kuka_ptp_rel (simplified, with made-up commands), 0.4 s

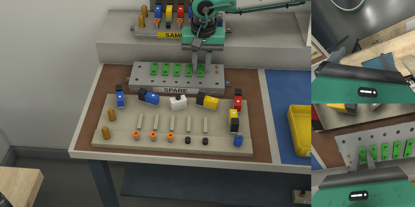R joints 82 53 -93 89 -94 80 -89, 633 -358 32, 0 1 -100, 82 58 0, 23. L joints 70 58 -51 117 -90 114 -125, 498 315 220, 0 0 -100, 0 100 0, 110. Torso joints 678. Base. Camera 226 255 636, 49 -50 -72, -75 -66 -5

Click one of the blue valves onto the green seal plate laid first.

R: PTP_REL {A1 2.02, A2 -2.84, A3 1.02, A4 0.28, A5 0.97, A6 3.07, A7 -8.53}
R: GRIP(28.7)
L: PTP_REL {A1 -0.01, A2 -0.01, A3 -0.01, A4 -0.08, A5 -0.03, A6 -0.01, A7 -0.07}
